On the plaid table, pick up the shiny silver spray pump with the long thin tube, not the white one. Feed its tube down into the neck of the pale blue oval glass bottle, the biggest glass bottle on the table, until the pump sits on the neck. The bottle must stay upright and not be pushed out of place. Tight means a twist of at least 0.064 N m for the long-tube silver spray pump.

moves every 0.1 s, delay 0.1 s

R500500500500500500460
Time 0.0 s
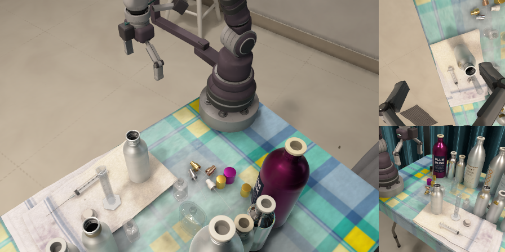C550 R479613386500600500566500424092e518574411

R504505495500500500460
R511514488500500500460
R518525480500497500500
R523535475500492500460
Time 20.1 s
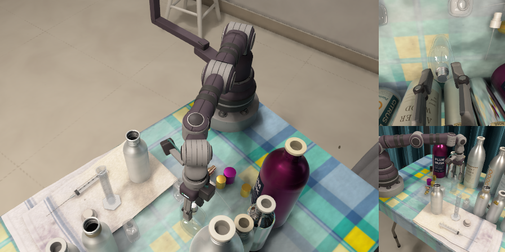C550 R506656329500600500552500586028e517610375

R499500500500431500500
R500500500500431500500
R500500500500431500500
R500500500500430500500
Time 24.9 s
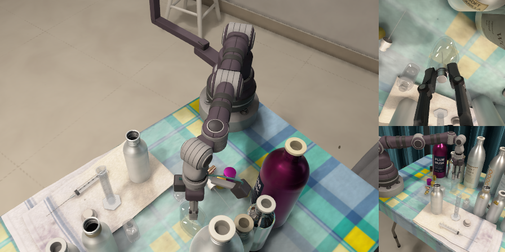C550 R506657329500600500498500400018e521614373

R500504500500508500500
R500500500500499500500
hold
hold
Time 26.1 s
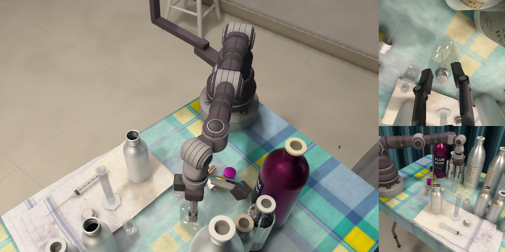C550 R506657329500600500495500400029e521614373

R500486500500500500519
R500473500
R500465502500500500523e491484505
R500472503e492486505
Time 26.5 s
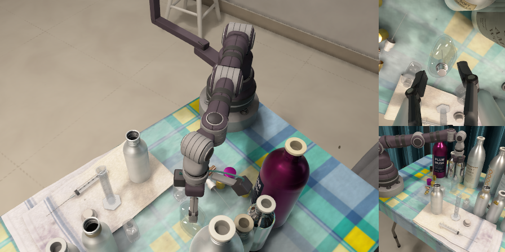C550 R506653329500600500495500400044e521612373

R500484502e494491503
R500495501e496497502
hold
hold
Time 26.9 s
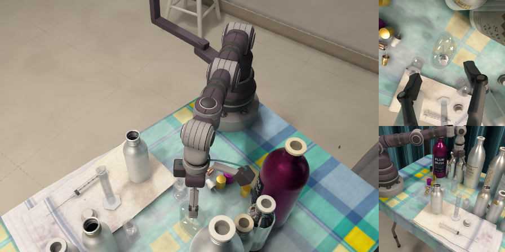C550 R506646329500600500495500400060e519608374

hold
hold
R500496505500500501500e497478508
R503491511e497462515
R506488517
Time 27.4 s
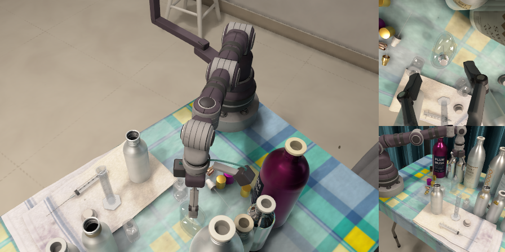C550 R506645330499600500495500400060e518607375

R508485521
R508482526500500498500
R507483525
R505488518
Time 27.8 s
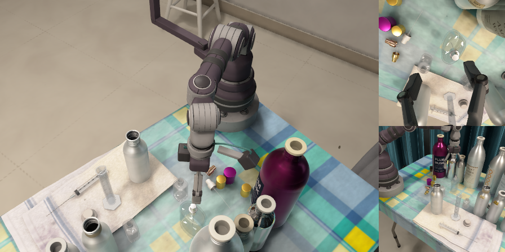C550 R508641336499600500495499400060e520592382

hold
hold
hold
hold
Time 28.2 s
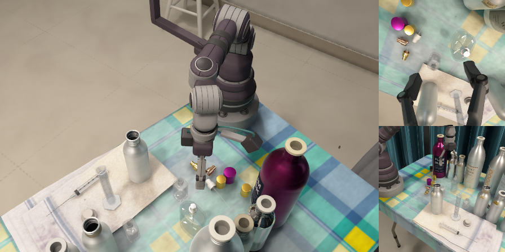C550 R509638340500600500495500400060e521587385

hold
hold
hold
hold
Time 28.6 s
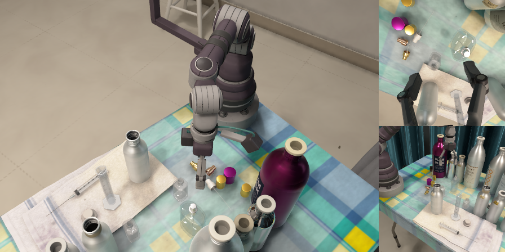C550 R509638340500600500495500400060e521587385

hold
hold
hold
hold
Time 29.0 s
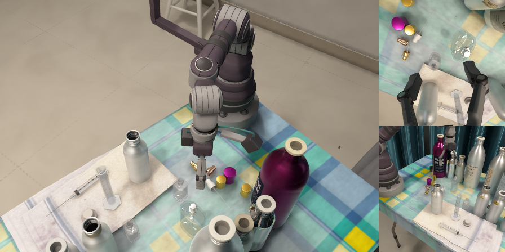C550 R509638340500600500495500400060e521587385

done
